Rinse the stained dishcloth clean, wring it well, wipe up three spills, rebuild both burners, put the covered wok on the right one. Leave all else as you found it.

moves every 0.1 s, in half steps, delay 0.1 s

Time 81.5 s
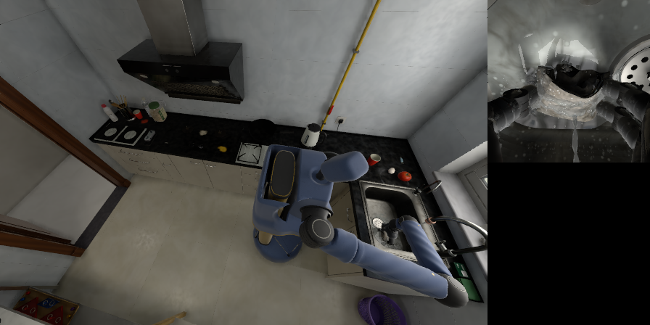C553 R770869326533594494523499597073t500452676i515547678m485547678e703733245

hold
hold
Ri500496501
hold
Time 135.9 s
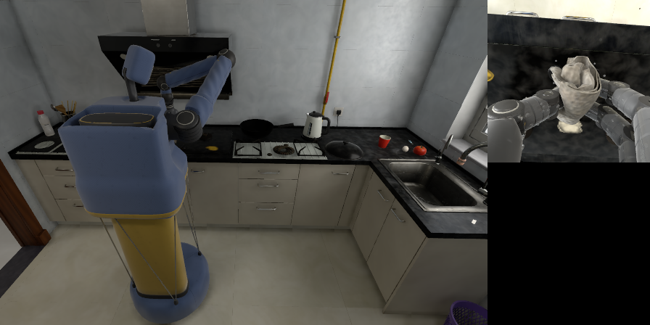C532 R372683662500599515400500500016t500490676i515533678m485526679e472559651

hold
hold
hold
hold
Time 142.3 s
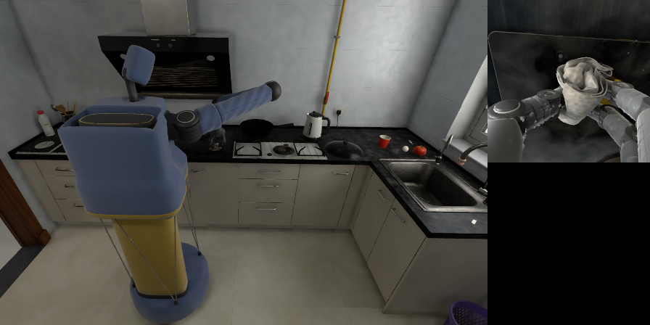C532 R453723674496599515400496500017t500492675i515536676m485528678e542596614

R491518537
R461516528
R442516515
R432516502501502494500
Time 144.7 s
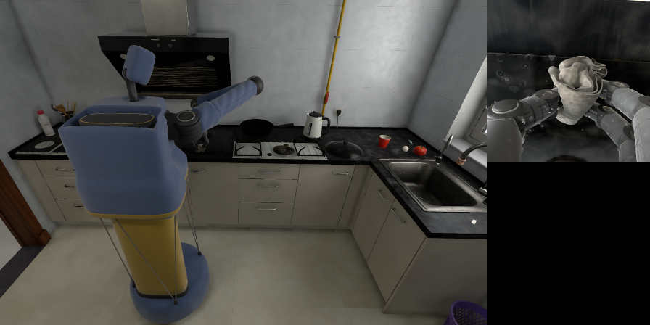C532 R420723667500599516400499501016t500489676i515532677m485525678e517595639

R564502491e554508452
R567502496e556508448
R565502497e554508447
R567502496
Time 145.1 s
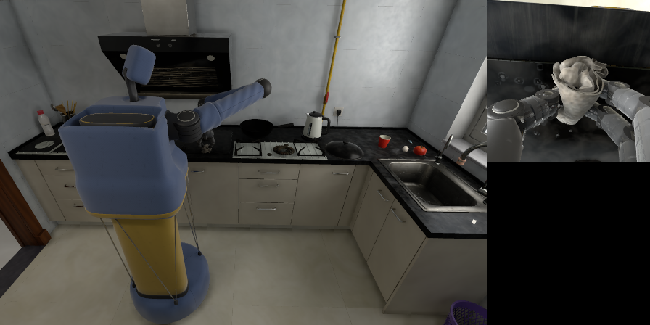C532 R433723665499599515400499501017t500490676i515532677m485526678e528596629

R567502496
R568502498
R566502502
R562502507e537508451
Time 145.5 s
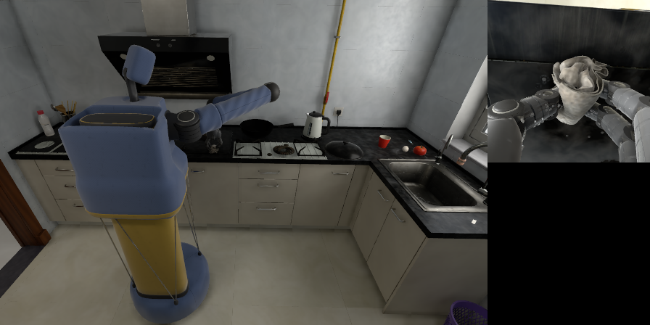C532 R448723665499599515400499501017t500490676i515532677m485526678e540599617

R552502520
R536500543
R522502558
R515502565
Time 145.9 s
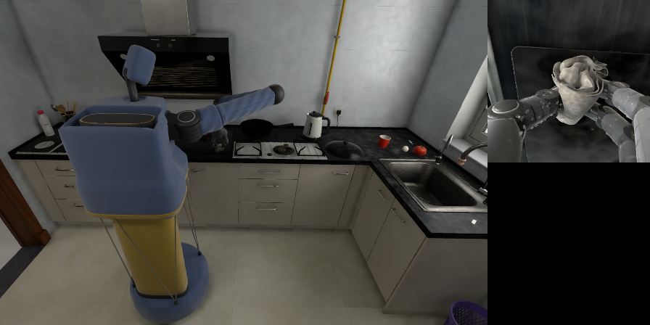C532 R457723672499599515400499501016t500490676i515532677m485526678e546600609

R496500558e475496534
R469500547e465488545
R447500536
R438500527
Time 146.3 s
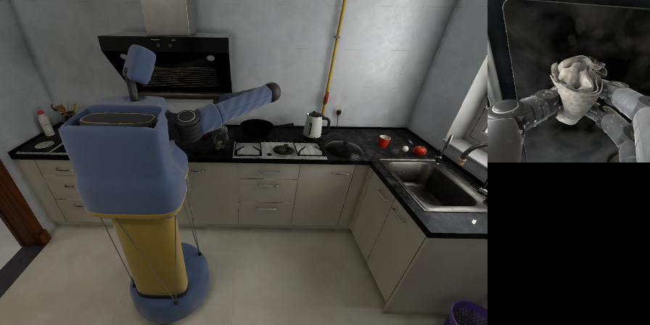C532 R455723683499599515400499501016t500490676i515531677m485525678e541598615

R433500518
R430500511
R429502502e450496551
R428502497
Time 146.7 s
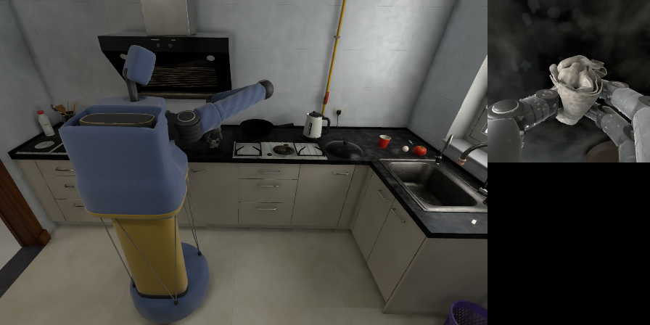C532 R442723687500599515400500501016t500489676i515531677m485525678e531597626

R431500493
R437502492
R453500495
R476500497
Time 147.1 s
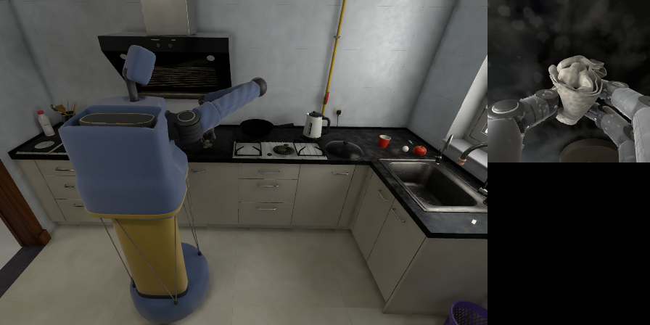C532 R429723686500599515400500501016t500489676i515531677m485525678e522596635

R491502497
hold
hold
R486474497
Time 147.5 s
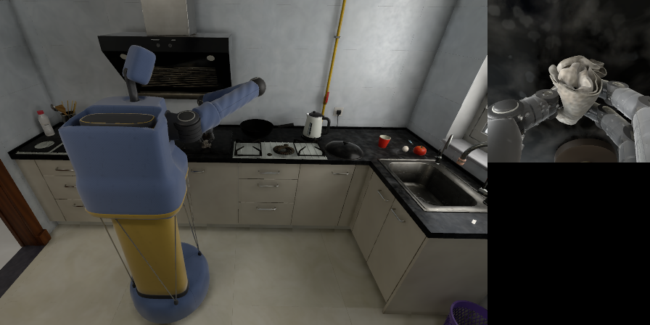C532 R428723686500599515400500501016t500489676i515531677m485525678e520596637

R476446497e489470502
R462424501e478456507
R450418507e464450514
R430436521
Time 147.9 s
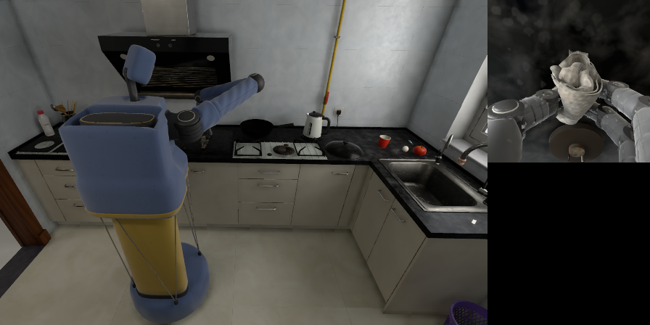C532 R422712687500599515400500501016t500490676i515531677m485525678e518591638

R411464533
R400486541
R396498543e404496557
R396502543
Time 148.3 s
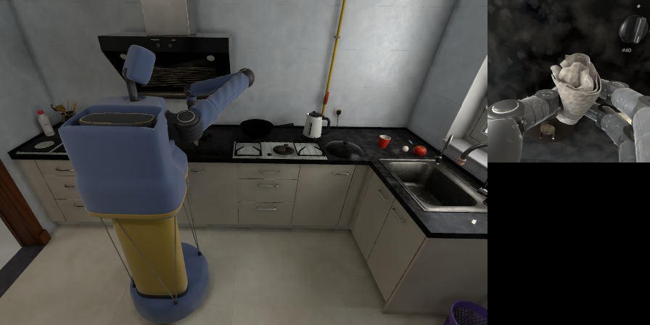C532 R404705694500599515400500501016t500490676i515531677m485525678e502585647

R396502543
R398502542
R399502543e402510541
R397502545e399508536
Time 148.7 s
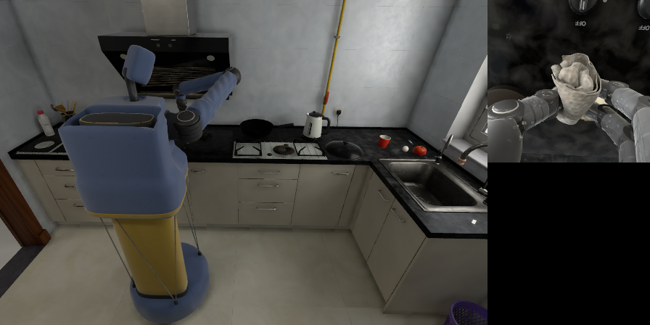C532 R382707704500599514400500501016t500490676i515531677m485525678e481586658

R396502543e401512532
R396502543e399516529
R401504542e401516525
R419518537
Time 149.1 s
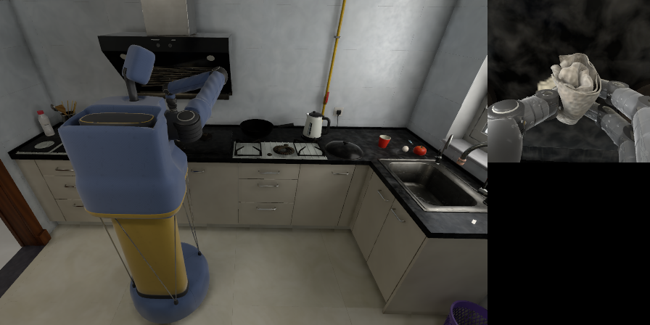C532 R361708713500599514400500501016t500490676i515531677m485525678e459587665

R442534529
R472548519
R493552514
R508550509
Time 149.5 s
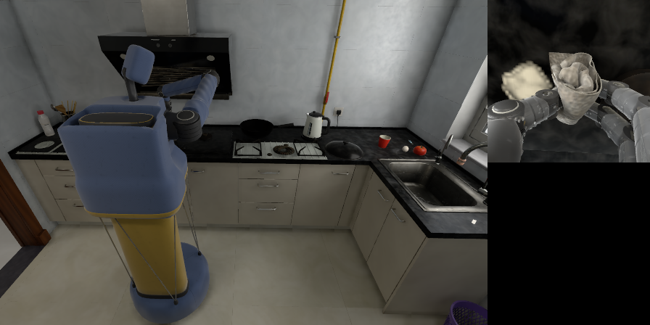C532 R350716719500599514400500501016t500490676i515531677m485525678e445593668

R519542507
R537526502e526516499
R555508499e544502494
R568502498e555502492
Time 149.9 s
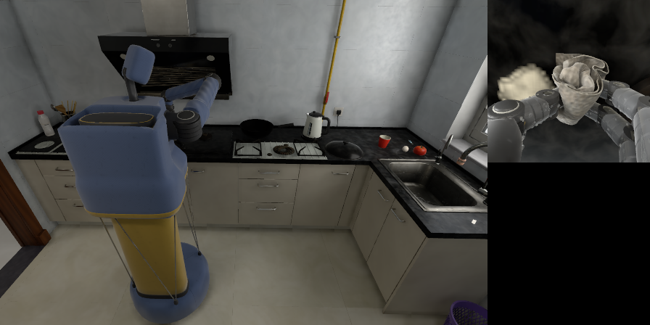C532 R355723721500599515400500501016t500490676i515532677m485526678e447598669

R568504498e552502492
R567504496
R565504497
R567504496
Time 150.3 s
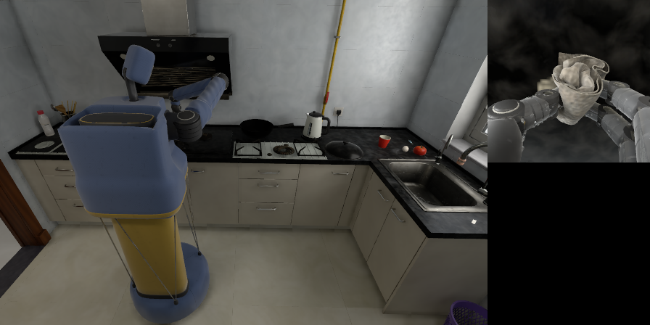C532 R369723721499599515400499501016t500490676i515532677m485526678e460597667

R567504499
R564504505e538500489
R553502515
R524502529
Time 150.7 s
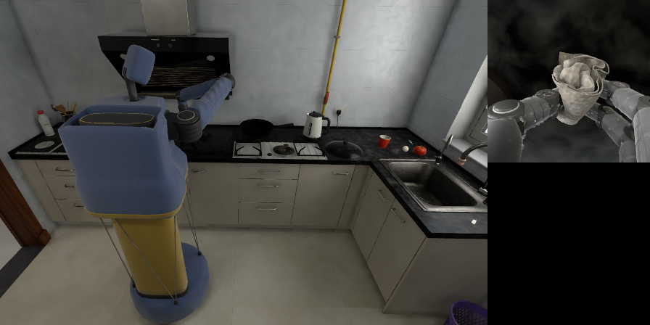C532 R382723722499599515400499501016t500490676i515532677m485526678e471596664

R493504541
R462502530
R443502512
R432502500e439506517
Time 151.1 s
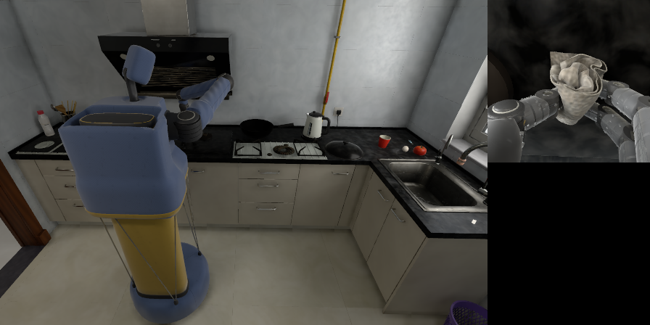C532 R380723728499599515400499501016t500490676i515531677m485525678e469597665

R430502496
R431502498
R433502497
R431502498
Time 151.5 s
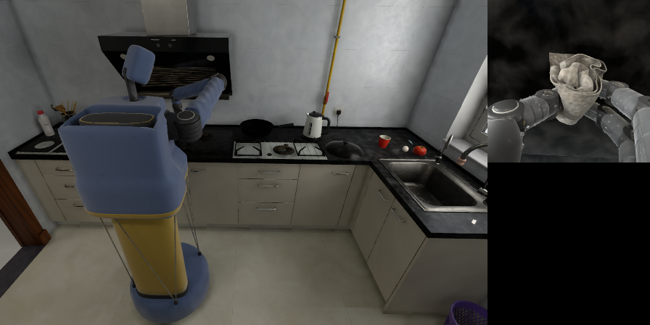C532 R366723729500599515400500501016t500490676i515531677m485525678e457598668

R431504498e433510511
R436502497
R445502496
R466502496
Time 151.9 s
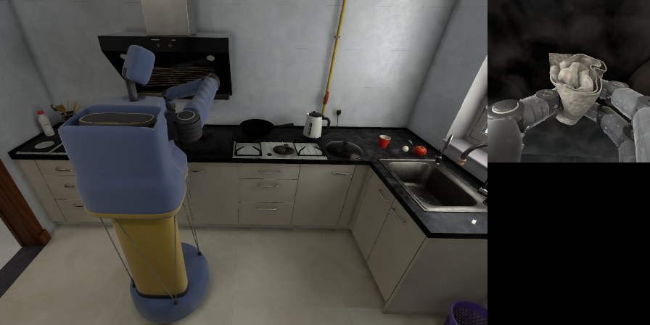C532 R353723729500599515400500501016t500489676i515531677m485525678e445598669

hold
hold
hold
hold
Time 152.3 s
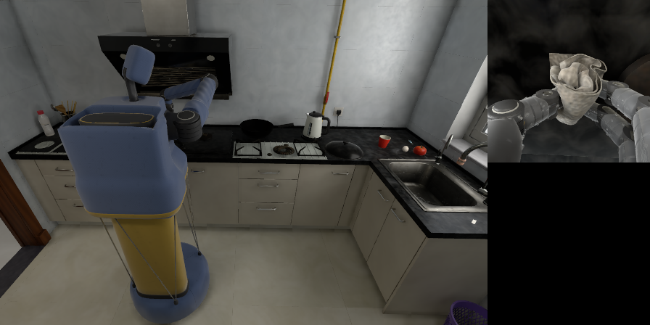C532 R351723729500599515400500501016t500489676i515531677m485525678e441599670

R496480486
R495456474
R498436461502500499500
R500426447504500499500e521450488
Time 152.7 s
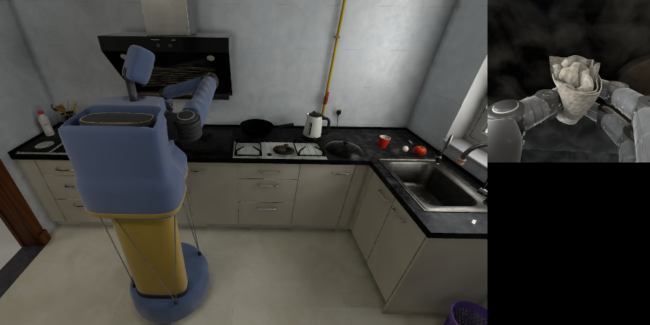C532 R350718726500599515400500501016t500490676i515531677m485525678e443597669

R498428429507500500500
R497438416509500499500e522450486
R498446410512500499500e510426479
R504446413512500499500e508420476
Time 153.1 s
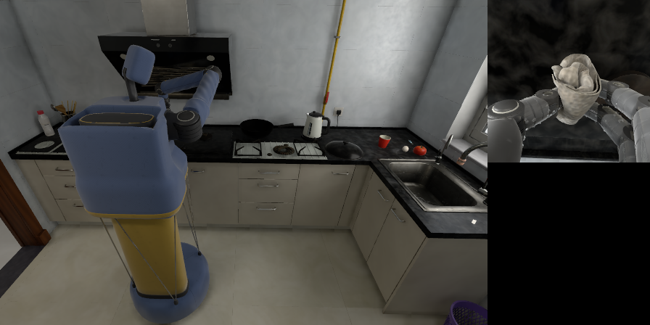C532 R350704710500598522400500501016t500490676i515531677m485525678e449585666

R525440433506500498500e527438475
R547434459e553456474
R566436494494500499500e572468474
R573442516490500499500e572476474
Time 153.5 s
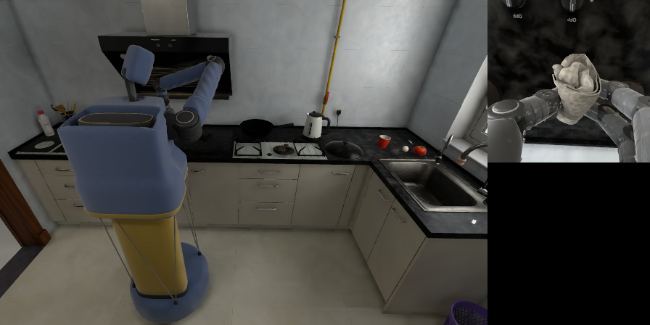C532 R357691699500596527400500501016t500490676i515531677m485525678e455570660

R562452524488500501500e558482478
R543464517490500499500e534474479
R519480507e511480488
Re499492496
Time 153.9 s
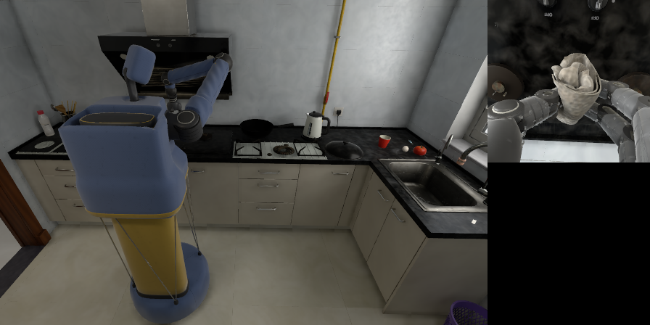C532 R369683703499598520400499501016t500490676i515531677m485525678e467564655

R499498498
hold
hold
hold
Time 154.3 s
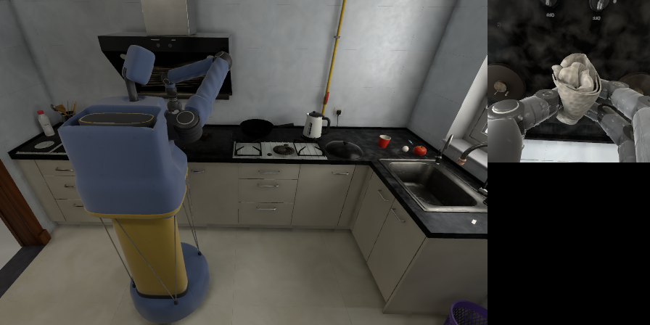C532 R370683703500598520400500501016t500490676i515531677m485525678e467563654

R497498499
hold
hold
hold
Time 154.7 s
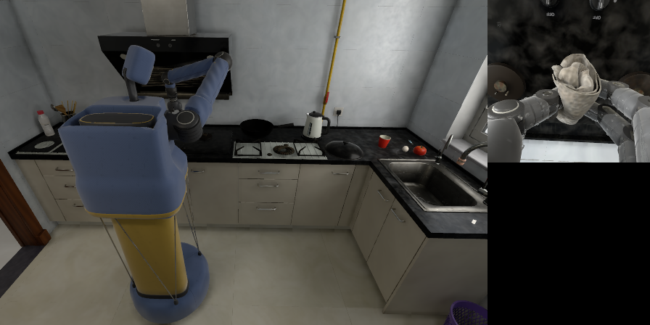C532 R370683703500598520400500501016t500490676i515531677m485525678e467563654

hold
hold
hold
B500503500
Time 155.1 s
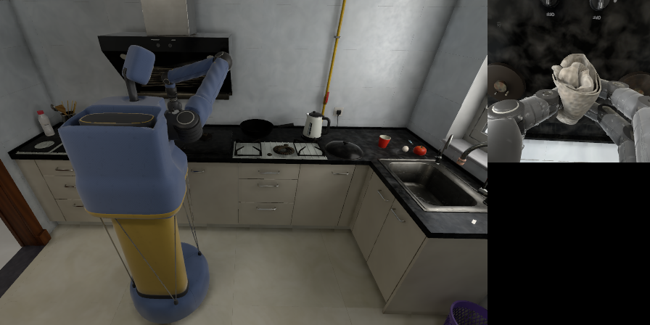C532 R370683703500598520400500501016t500490676i515531677m485525678e467563654

B500507500
B500512499
B500518499
R496498498 B500524498
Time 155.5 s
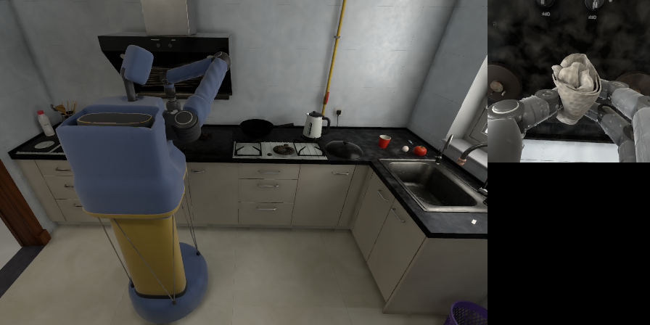C532 R366683703500598520400500501016t500490676i515531677m485525678e464563654

B500529498
B500534498
B500539498
B500544497
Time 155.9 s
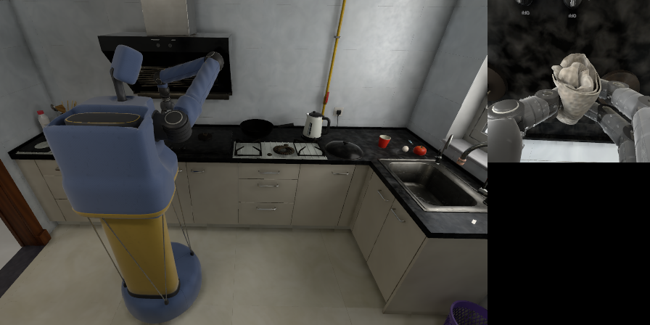C532 R354683703500598520400500502016t500490676i515531677m485525678e453563654

B500548497
B500553496
B500557496
B500560496
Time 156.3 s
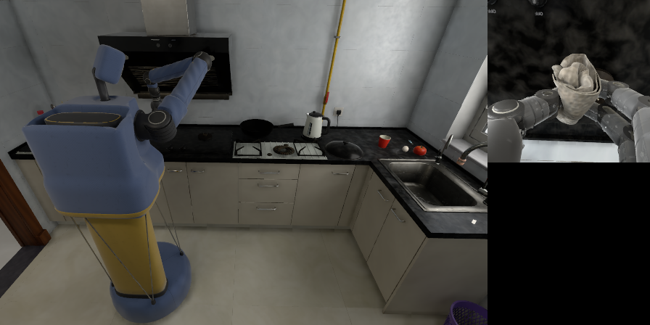C532 R335683704500598520400500503016t500490676i515531677m485525678e434563653

B500563496
B500567496
B500569496
B501571496
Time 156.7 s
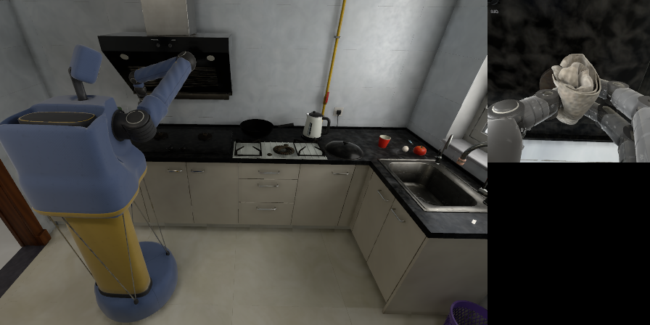C532 R310683704500598520400500504016t500490676i515531677m485525678e409563653

B501573495
B500575495
B500576495
B500576495
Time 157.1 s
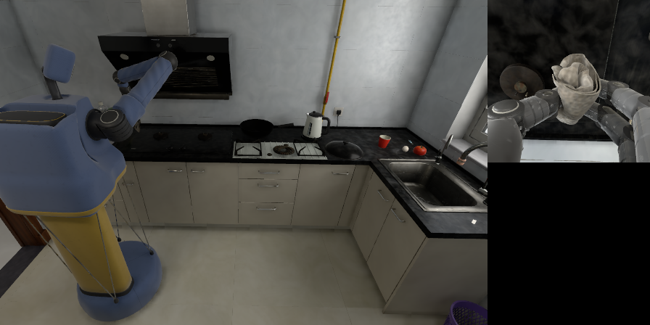C532 R282683706501598520400500505016t500490676i515531677m485525678e380563653

B500577495
B500576496
B501575495
B501576495
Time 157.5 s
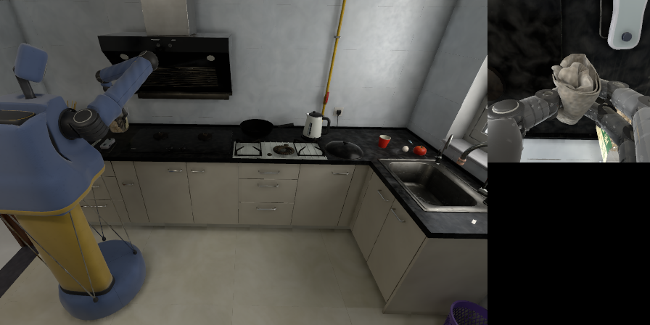C532 R252683707501598520400500506016t500490676i515531677m485525678e350563653

B500573495
B500572496
B500569496
B500567496
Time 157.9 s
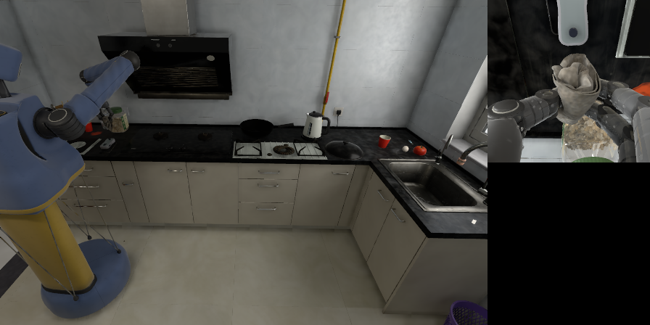C532 R224683709501598520400500508016t500490676i515531677m485525678e321563654

B500564496
B500560496
B500557496
B500553496
